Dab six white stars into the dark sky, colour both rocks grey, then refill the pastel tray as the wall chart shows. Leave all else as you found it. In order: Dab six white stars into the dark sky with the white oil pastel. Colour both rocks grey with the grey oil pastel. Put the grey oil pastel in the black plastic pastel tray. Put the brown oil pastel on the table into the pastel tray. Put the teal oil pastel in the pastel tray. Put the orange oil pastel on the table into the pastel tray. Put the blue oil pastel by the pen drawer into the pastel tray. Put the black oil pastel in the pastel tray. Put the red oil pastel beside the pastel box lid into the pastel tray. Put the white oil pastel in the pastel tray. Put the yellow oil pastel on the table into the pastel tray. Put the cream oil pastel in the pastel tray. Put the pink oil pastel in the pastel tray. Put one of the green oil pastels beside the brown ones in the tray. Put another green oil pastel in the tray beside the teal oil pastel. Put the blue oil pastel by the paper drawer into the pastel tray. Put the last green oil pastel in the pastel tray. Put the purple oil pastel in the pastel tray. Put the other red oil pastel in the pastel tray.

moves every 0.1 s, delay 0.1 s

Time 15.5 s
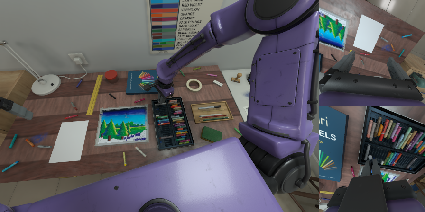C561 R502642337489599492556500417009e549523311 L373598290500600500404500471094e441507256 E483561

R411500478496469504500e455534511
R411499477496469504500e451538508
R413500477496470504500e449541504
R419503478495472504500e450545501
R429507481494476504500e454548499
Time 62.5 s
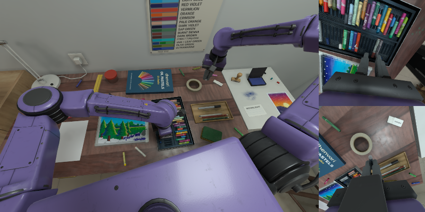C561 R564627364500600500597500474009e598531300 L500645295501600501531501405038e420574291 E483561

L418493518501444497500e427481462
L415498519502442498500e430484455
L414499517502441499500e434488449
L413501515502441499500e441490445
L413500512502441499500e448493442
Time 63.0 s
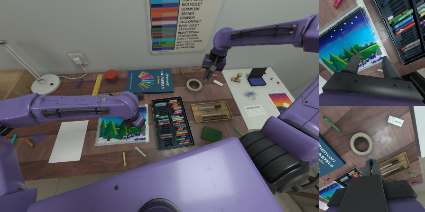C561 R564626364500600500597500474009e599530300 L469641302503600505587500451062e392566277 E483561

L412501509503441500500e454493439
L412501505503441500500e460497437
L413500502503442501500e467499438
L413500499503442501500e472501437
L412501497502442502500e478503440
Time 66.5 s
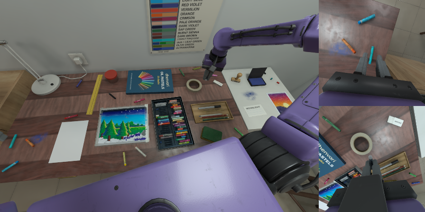C561 R564627364500600500597500474009e598530300 L310646285504597474401500486027e370572246 E483561

L499536499
L500528499
L500517500
L500508499500500500480
hold
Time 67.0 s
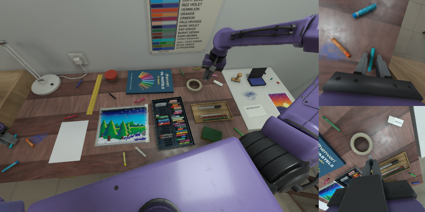C561 R564627364500600500597500474009e599530300 L310657284504597474401500486027e372579250 E483561

hold
L500500500
hold
L500500500500500500497
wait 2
L500488500
L502476501500501500500
L511462504500508500500e486467467
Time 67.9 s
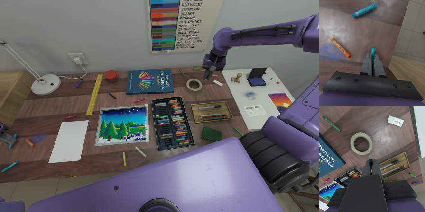C561 R564627364500600500597500474009e599530300 L310657284504597474401500487009e373580250 E483561

L524455507500516501500e484463454
L541460512500529500500e486468446
L558472518500541500500e490479449
L571486522500550500500
L578495526500555500500
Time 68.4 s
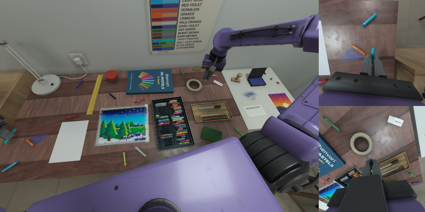C561 R564627364500600500597500474009e599531300 L323643289495597475402500518009e367568235 E483561

L581498526500557500500
L582499527500557499500
L582500527499557499500
L583500528499557499500e500501505
L583501528499558500500e501499512
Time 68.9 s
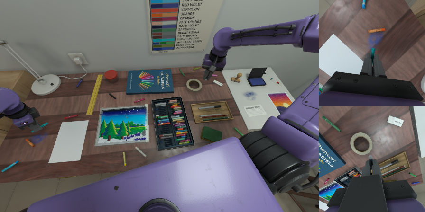C561 R564627364500600500597500474009e599530300 L354641299478597485442499581009e366566226 E483561

L584501527500558500500e502498517
L584501526500558499500e503495522
L585501524500557499500e504497526
L586501521500557499500e506497530
L586501519500557500500e507498532
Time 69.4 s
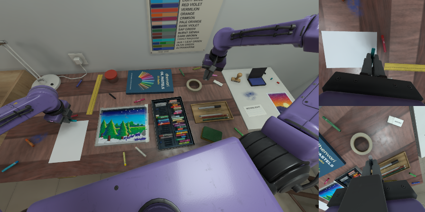C561 R564626364500600500597500474009e599530300 L384641308474596502509500600009e367565233 E483561

L587501516500557500500e510498536
L587500513500557499500e512499537
L588500509499558499500e513501538
L588500506500558499500e515502538
L588501501500558499500e519503540
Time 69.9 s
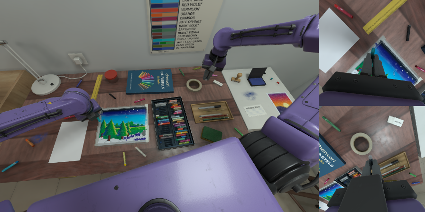C561 R564627364500600500597500474009e599531300 L421642315484596521581501559009e371564246 E483561

L588501497500557499500e522504541
L588501491500557499500e523505540
L589500485500558499500e527506541
L589500478500558499500e530507541
L588501471500557499500e534510541
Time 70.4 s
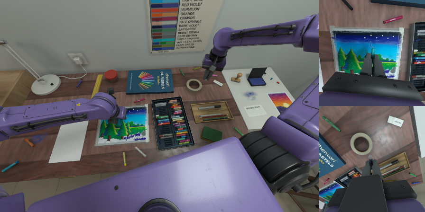C561 R564627364500600500597500474009e599530300 L455642312503597526599501485009e379565262 E483561

L587501466500557500500e539511542
L586501462500556499500e545514541
L586501460499556499500e551514541
L585501459499556499500e556516539
L578508462499551499500e557520534
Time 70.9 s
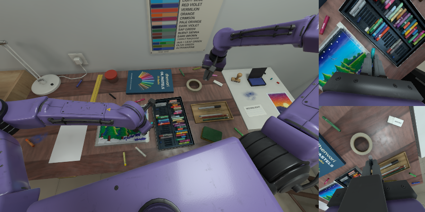C561 R564627364500600500597500474009e599530300 L489642299520597516560501420009e395569279 E483561

L566517467500544499500e552526526
L547525476500531499500
L527528486500519499500
L512526494
L504523498
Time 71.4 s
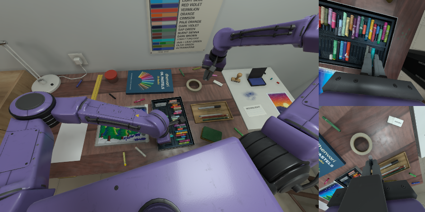C561 R564627364500600500597500474009e598531300 L510649288525597505516501401009e413577289 E483561

L501516499
hold
L500504500
hold
hold
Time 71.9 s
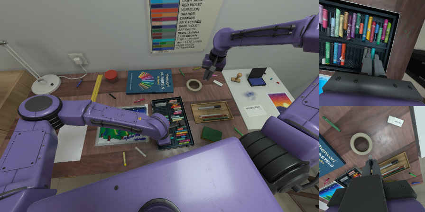C561 R564627364500600500597500474009e599531300 L510654288525597504514500401009e415581289 E483561

hold
hold
L500500500500500500505
hold
hold
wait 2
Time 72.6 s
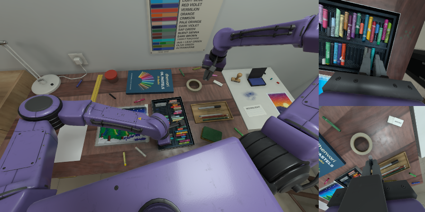C561 R564627364500600500597500474009e599531300 L510654288525597504514500401014e415581289 E483561

hold
L500488500e498496500
L497476501500497500500e495487500
L485465508500485500500e483477496
L470463516500471500540e474468492
L457472523500457500540e465469486
L448484527500449500540e462475482
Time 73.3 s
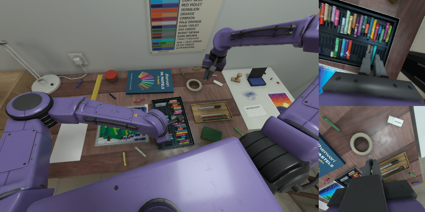C561 R564627364500600500597500474009e598531300 L507646290525597507526500403019e411575288 E483561

L443494529500444500512e464480480
L441499529500443500500e466483479
L440500529500442500500e472481480
L440500528500442500500e476483481
L439500525500442500500e476483480
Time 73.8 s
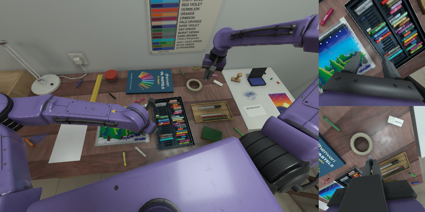C561 R564626364500600500597500474009e599530300 L488641300516596521579500439062e397567281 E483561

L437501522500443501500e480485481
L436501517500443500500e480486479
L435500513500442501500e480486479
L435500508500442501500e482487479
L435500504500442501500e482488478
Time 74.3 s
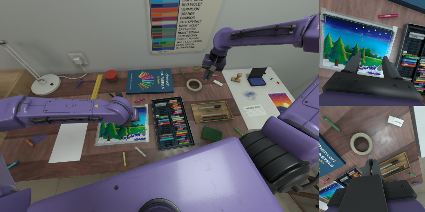C561 R564627364500600500597500474009e599531300 L464642309497597526599499512062e388561272 E483561

L434500501500442501500e483488477
L434500498500442500500e482489474
L434501495499442500500e482491473
L434501492499442500500e483493472
L434501489499442501500e483495471
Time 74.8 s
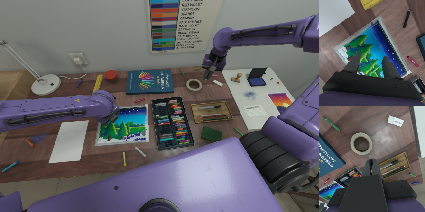C561 R564627364500600500597500474009e599531300 L436642310479597515555499584062e380557262 E483561

L434500487499442501500
L434500485499442501500
L434500483500442501500
L434500481500442500500e485503464
L434501480500442500500e485507462
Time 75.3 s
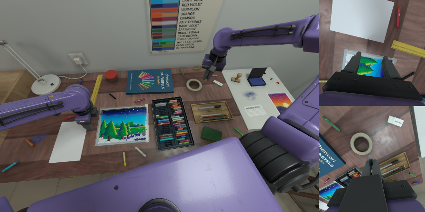C561 R564627364500600500597500474009e599531300 L413642306475597497487500599062e374555250 E483561

L434501479499442500500e487509464
L435501479499443500500e489508465
L435500478499443500500e491508466
L436500478499443500500e493509470
L436500479499442500500e494510471
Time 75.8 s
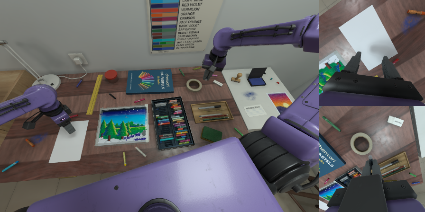C561 R564627364500600500597500474009e599531300 L385642298486597479416500555062e368558235 E483561

L437501480499442500500
L437501481499443501500
L437501481499443501500
L437500482500443501500
L437499482500444500500
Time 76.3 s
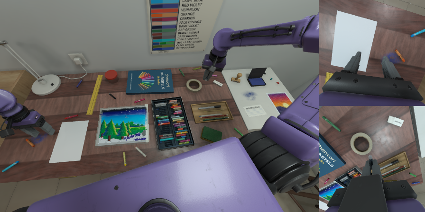C561 R564627364500600500597500474009e599531300 L362642291504597474401501486062e367561226 E483561

L441500484500448500500
L447500486500454500500
L459500490500464501500e499505503
L471499493500474501500
L484499496500485501500
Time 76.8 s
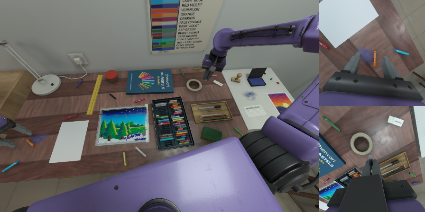C561 R564627364500600500597500474009e599531300 L338642284521596484438501421062e367562224 E483561

hold
hold
L499500500
hold
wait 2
L501512500500501500465
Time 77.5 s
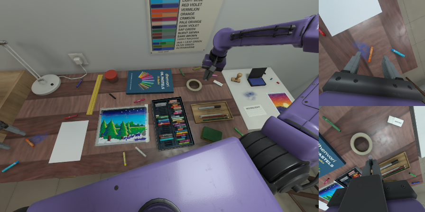C561 R564627364500600500597500474009e599531300 L333642283522597487449500414062e366563224 E483561

L501524500
L501536500500502500500
L501540500
L501536500
L501528500
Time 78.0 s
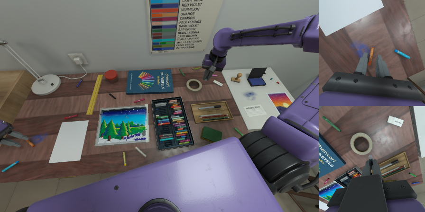C561 R564627364500600500597500474009e599531300 L334651283522597486448500415027e367565228 E483561

L501517500
L500508500500500500480
hold
hold
hold
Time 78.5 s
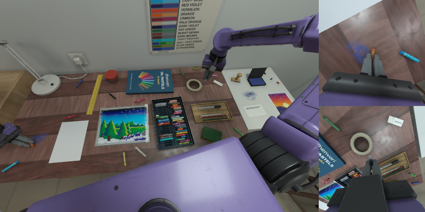C561 R564627364500600500597500474009e599531300 L334658283522597486448500415010e367567231 E483561

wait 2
L500488500
L502474500500502500500
L513458503500512500500
L527451505500525500500e499490475
L543461509500539500500
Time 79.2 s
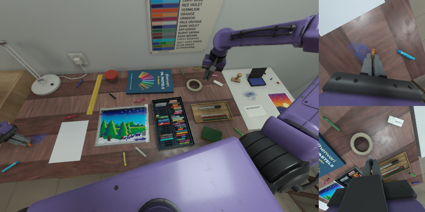C561 R564627364500600500597500474009e599531300 L334654283522597486447500415009e367564228 E483561

L552476512500550500500
L558490515500556500500
L561497516499558500500
L561499516499559500500
L562499516499559500500e502493515
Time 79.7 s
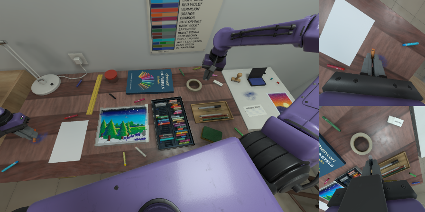C561 R564626364500600500597500474009e599530300 L354642288509597476406500465009e367561224 E483561

L561499516500559500500e502495516
L562500517500558499500e503494520
L561500518500558499500e504493524
L562500519500558499500e506492528
L562500519500558500500e507491529
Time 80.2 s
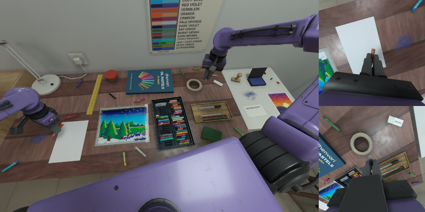C561 R564627364500600500597500474009e599530300 L378642295488597477410500543009e368558231 E483561

L563500519500558500500e509493532
L563500519500558500500e510494533
L563500519500558499500e511496533
L564500518500559499500e513498534
L564500517500559499500e514500533
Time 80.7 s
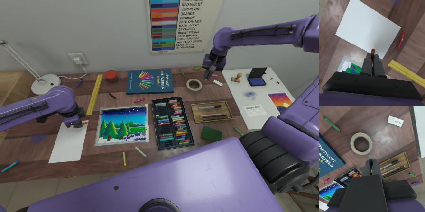C561 R564626364500600500597500474009e599530300 L402642302475596492469500595009e371555244 E483561

L565500516500558500500e515503534
L565500515501558499500
L565500514501558499500
L566500513500558499500
L566499511500558500500e517507529
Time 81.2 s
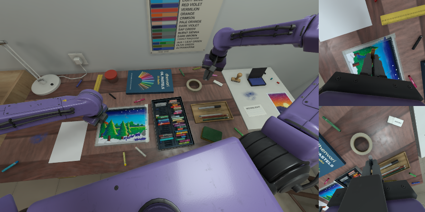C561 R564627364500600500597500474009e599530300 L425642308475596510539501592009e377556258 E483561

L566499509500559500500e518511528
L566500507500559499500e517514525
L566500505500559499500e519514525
L566500503500558499500e521514525
L566500500501558499500e521514524
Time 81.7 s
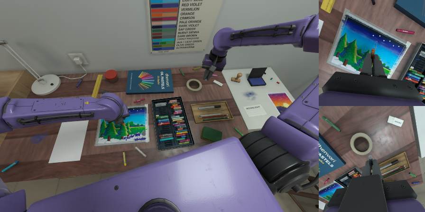C561 R564627364500600500597500474009e599530300 L454642312492597524596501528009e385559269 E483561

L565500498500558499500e522517523
L565500495500558499500e524517523
L564500494500558499500e527517523
L564499492500558499500e530517523
L563500491500559499500e532520522
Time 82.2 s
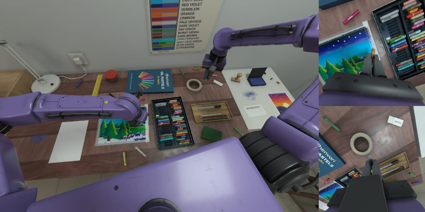C561 R564627364500600500597500474009e599530300 L477642311510597523590501457009e395565279 E483561

L562501491500558499500e537521522
L556510492500553499500e536527519
L548519493500544499500
L532526496500530499500
L517528498
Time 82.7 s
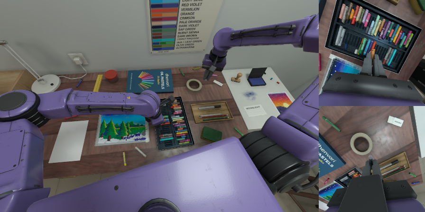C561 R564627364500600500597500474009e598530300 L501643307523597509534501406009e409574288 E483561

L506526500
L500522500
L499515501500500500500
hold
hold
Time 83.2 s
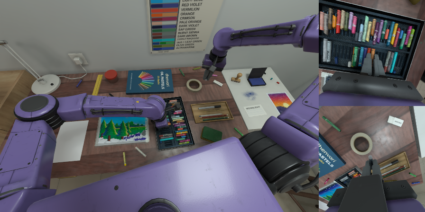C561 R564627364500600500597500474009e599530300 L508653306525597504515500401009e414580289 E483561

hold
L500500500
Le499504499
hold
hold
hold
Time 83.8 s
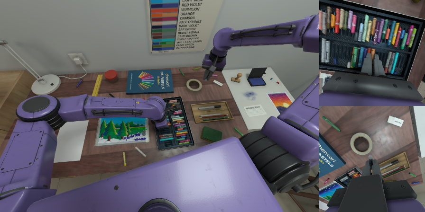C561 R564627364500600500597500474009e599530300 L508654307525597504515500401009e414581289 E483561

hold
L500500500500500500505
hold
hold
hold
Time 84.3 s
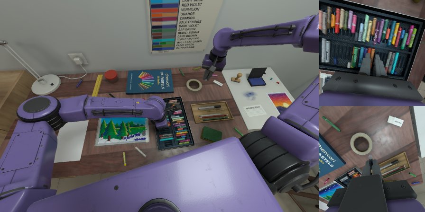C561 R564627364500600500597500474009e599531300 L508655307525597504515500401014e414582289 E483561

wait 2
L499488500
L496476500500498499500
L479464505500489499500
L459462509500478498540e461472484
L436471515501467498540e445475472
L422484517501460498527e438484463
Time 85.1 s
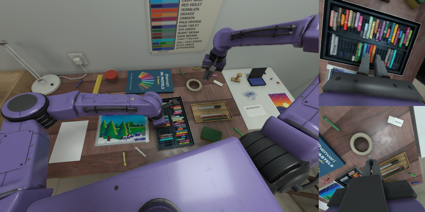C561 R564627364500600500597500474009e598531300 L503646308526596507524500403035e408575287 E483561

L414494519501455498500e438490455
L411499519501453498500e442491450
L410499519502452498500e448492447
L408500519502452498500e454494445
L407500516502452499500e462496446
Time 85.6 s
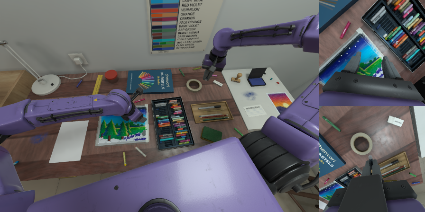C561 R564627364500600500597500474009e599531300 L471642315521595522573500432062e385570270 E483561

L406501512502451499500e467498446
Re500501499 L406500506502450500500e472499445
L405500500503449500500e477500446
L405501492503448501500e481501446
L405500486503447501500e484502445
